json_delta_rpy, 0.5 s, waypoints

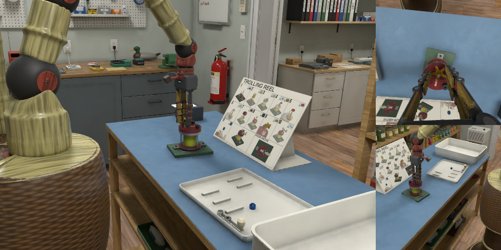R 615 190 141, 0 0 -100, 0 100 0, 39. Camera -143 -969 553, 53 79 -30, 84 -55 2

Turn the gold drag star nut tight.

{"arm": {"position": {"x": -3.1, "y": 0.8, "z": 0.0}, "rotation": {"roll": 0.1, "pitch": 0.0, "yaw": -61.1}, "grip": 0.24}}
